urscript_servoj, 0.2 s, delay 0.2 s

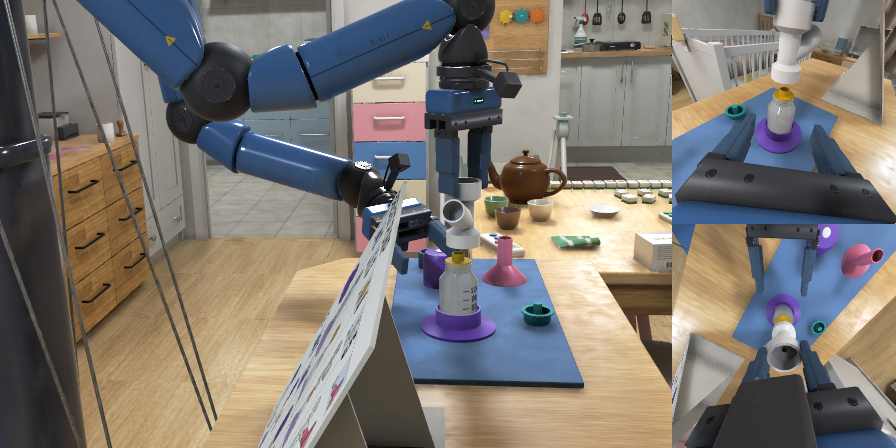R joints -18 35 76 0 -111 -122, 603 -50 1038, 0 -1 -100, 65 76 0, 45. L joints -6 1 75 79 -45 84, 550 11 914, 58 -76 -30, -81 -59 -6, 77. Torso joints 792. Base. Camera 654 -1063 1255, -21 94 -26, 98 21 -3
servoj([-0.3089, 0.6143, 1.3272, -0.0067, -1.9397, -2.1240]) # right
rq_move(133) # right
servoj([-0.1018, 0.0212, 1.3050, 1.3829, -0.7915, 1.4625]) # left
rq_move(47) # left
set_torso([0.792])
set_base([0.000, 0.000, 0.0000])

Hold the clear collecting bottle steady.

servoj([-0.3231, 0.6023, 1.3287, -0.0069, -1.9317, -2.1831]) # right
rq_move(149) # right
servoj([-0.1028, 0.0163, 1.2678, 1.4653, -0.7540, 1.4480]) # left
set_base([0.000, 0.000, 0.0001])
